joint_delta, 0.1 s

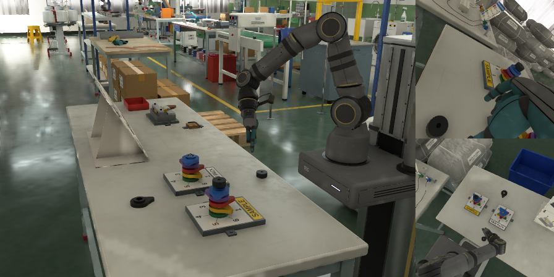R joints 58 11 18 121 36 65 -117, 339 -113 115, -10 6 -99, 52 85 0, 46, tips 13 -1 105, 12 79 105, 5 36 62. Torso joints 512. Base. Camera 942 1053 585, -34 -88 -32, -93 36 0

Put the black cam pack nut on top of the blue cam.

R514472503578504475360501t500500500i500500500m500500499 B500500500
